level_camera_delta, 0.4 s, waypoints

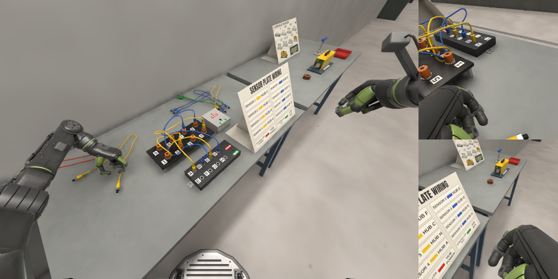R 361 280 367, -37 88 29, 63 1 77, 11, tips 17 29 106, 17 65 108, 6 44 74, -10 40 66, -22 39 60. L -377 572 324, 10 88 -47, -98 -1 -22, 13, tips 17 -27 106, 17 -68 108, 6 -43 74, -10 -40 66, -22 -39 59. Base. Head 0 48. Camera 620, 0 75 67, 100 0 0

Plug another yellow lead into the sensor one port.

R500500500t500500500i500500500m500500500r500500500l500500500 L503543472500500500501t500500500m500500500r500500500l500500500 B500500500 E500500
